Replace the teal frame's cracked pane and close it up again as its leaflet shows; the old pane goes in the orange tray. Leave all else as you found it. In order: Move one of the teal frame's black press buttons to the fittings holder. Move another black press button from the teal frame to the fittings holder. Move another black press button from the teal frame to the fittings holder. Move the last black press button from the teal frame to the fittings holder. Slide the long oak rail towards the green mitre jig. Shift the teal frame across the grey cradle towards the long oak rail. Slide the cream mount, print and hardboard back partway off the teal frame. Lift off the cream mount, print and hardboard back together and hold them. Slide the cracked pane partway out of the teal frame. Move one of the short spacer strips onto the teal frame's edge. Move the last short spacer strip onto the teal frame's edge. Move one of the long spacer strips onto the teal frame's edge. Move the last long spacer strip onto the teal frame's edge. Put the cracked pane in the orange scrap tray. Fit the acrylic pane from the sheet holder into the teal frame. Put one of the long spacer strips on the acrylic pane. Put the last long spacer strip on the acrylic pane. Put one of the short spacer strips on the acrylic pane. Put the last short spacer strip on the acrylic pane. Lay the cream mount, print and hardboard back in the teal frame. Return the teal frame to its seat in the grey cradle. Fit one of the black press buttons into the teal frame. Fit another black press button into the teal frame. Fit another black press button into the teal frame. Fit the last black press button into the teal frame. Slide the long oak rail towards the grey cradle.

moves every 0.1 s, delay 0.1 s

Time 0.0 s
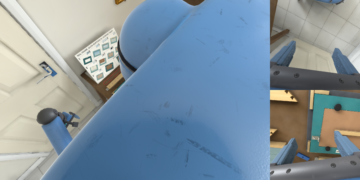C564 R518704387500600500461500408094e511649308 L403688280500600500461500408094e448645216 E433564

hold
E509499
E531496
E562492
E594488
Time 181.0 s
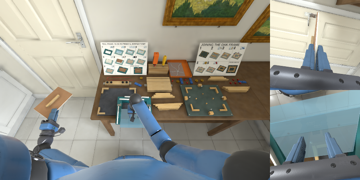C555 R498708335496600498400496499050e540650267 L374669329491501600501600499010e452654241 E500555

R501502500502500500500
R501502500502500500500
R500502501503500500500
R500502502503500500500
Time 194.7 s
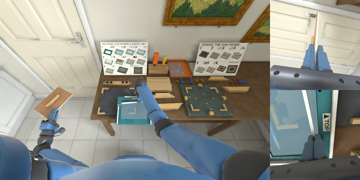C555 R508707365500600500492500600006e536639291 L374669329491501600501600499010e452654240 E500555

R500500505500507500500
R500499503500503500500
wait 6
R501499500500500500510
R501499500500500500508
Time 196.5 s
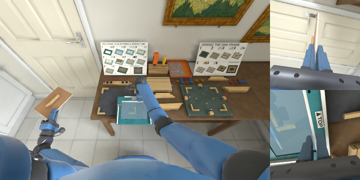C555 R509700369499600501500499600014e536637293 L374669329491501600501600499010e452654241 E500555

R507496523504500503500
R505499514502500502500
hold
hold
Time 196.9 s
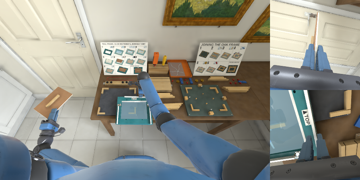C555 R510699375496600504500496600014e537635296 L374669329491501600501600499010e452654240 E500555

hold
hold
hold
hold
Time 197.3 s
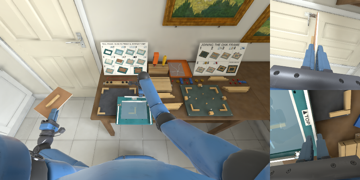C555 R510699375496600504500496600014e537635297 L374669329491501600501600499010e452654241 E500555

hold
hold
hold
hold
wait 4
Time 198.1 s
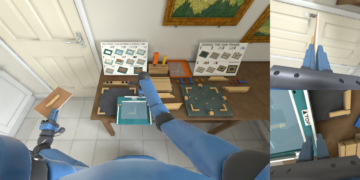C555 R510699375496600504500496600014e537635296 L374669329491501600501600499010e452654241 E500555

R499506499
R499513499
R500514500
R500512501
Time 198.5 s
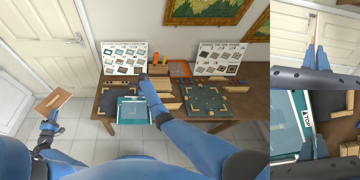C555 R510704375496600504500496600014e537635297 L374669329491501600501600499010e452654241 E500555

R500507500
hold
hold
hold
hold
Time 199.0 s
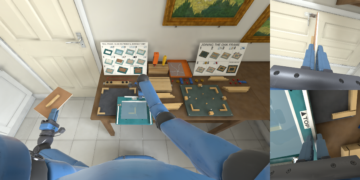C555 R510705375496600504500496600014e537634297 L374669329491501600501600499010e452654241 E500555

hold
hold
hold
R500500500500500500486
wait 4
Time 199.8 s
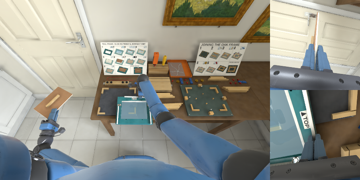C555 R510706375496600504500496600006e537634297 L374669329491501600501600499010e452654241 E500555

hold
R500499499
R500490497
R500478494
R498479480500503499500
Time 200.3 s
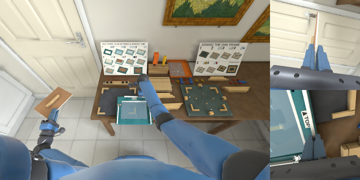C555 R510701374496600504500496600006e537636295 L374669329491501600501600499010e452654240 E500555

R496489463499506499500
R494497453498508499500
R493500449498509499500
R493501447497509498500
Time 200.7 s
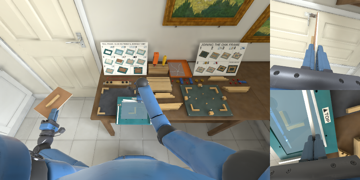C555 R508698358498600503509497600006e538643284 L374669329491501600501600499010e452654241 E500555

R493501448497508498500
R494508458498507499500
R496518472498505500500
R498522485
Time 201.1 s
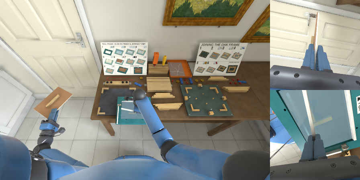C555 R505702337500600501521499598006e542650266 L374669329491501600501600499010e452654241 E500555

R499520495
R500514498500498500500
R500507495500494500500
R501503492500491500500
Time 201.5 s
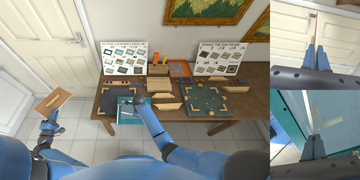C555 R505708335500600500519500598006e543651265 L374669329491501600501600499010e452654240 E500555

R501500491501490500500
R500500491500489500500
R500500493500490500500
R500500495500493500500
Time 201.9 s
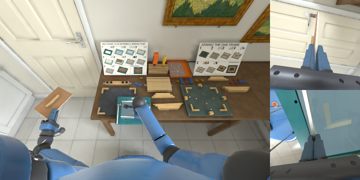C555 R505708331500600500502500600006e544652261 L374669329491501600501600499010e452654241 E500555

hold
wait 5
R500499500500500500510
R500499500500500500508
hold
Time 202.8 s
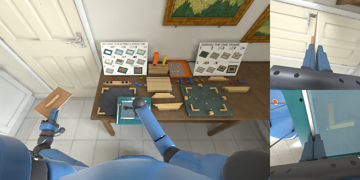C555 R505708331500600500499500600006e544652261 L374669329491501600501600499010e452654241 E500555

hold
hold
R497494499500496500500
R492486499500491500500
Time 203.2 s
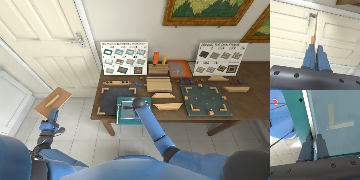C555 R505708330500600500498500600014e544652261 L374669329491501600501600499010e452654241 E500555

R485487499501482500500
R478493498501473500500
R474496498501468500500
R474496498501467500500
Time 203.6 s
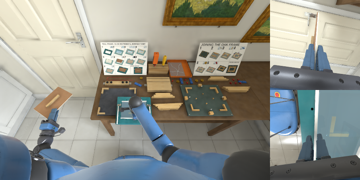C555 R497703330500600502466498594014e541651263 L374669329491501600501600499010e452654241 E500555

R474497498501468500500
R474496498501468500500
R474496498501468500500
R473496498501468500500
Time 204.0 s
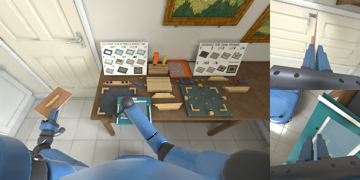C555 R485702329499600503425497566014e535649266 L374669329491501600501600499010e452654241 E500555

R473496498501468500500
R474496498501468501500
R475496498501469501500
R477496498501472500500
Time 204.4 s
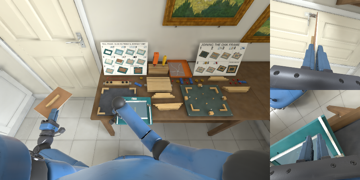C555 R473700328497600504402497522014e530647269 L374669329491501600501600499010e452654241 E500555

R485498499501481500500
R494499500
hold
hold
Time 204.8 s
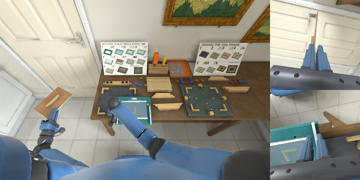C555 R468700328497600504400497499014e527646270 L374669329491501600501600499010e452654241 E500555

hold
hold
hold
hold
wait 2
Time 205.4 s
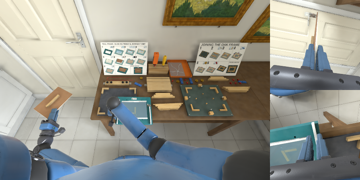C555 R468700328496600504400496499014e527646270 L374669329491501600501600499010e452654241 E500555

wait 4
R500506500
R499512500
R499513500500499500500
R499512500
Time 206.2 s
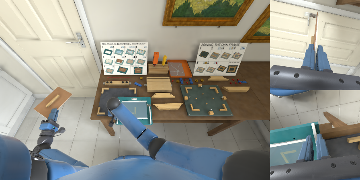C555 R468703328496600504400496499014e527646270 L374669329491501600501600499010e452654241 E500555

R500507500
hold
hold
hold
